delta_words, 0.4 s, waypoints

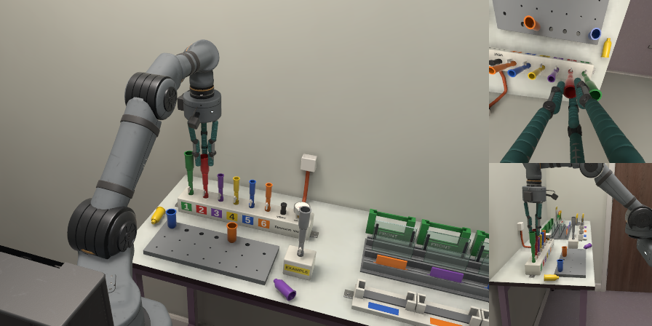R -99 639 1123, 1 100 3, -84 2 -54, 25. Base. Camera 1641, 1 50 87, 100 -2 0

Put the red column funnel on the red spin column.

R right 1 away 2 tipnear 1 close 11
